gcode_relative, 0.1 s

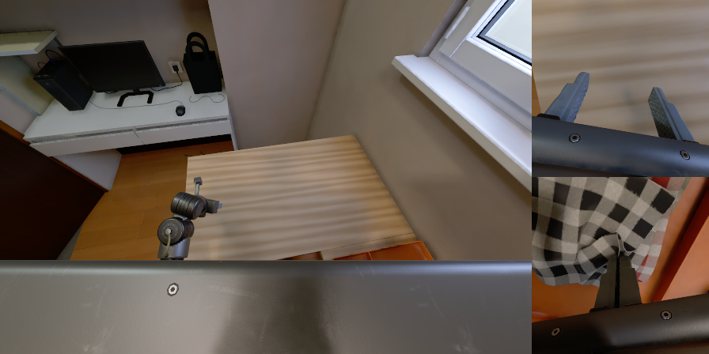R 106 -541 50, 0 0 -100, -61 79 0, 2. L 419 233 146, 42 -3 -91, -17 -98 -5, 70. Base. Head 0 58. Camera 119 0 844, 53 0 -85, 0 -100 0

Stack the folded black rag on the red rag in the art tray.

T1 G91 G1 X0.1 Y0.0 Z0.4 A0.0 B0.0 C0.0 S3.9
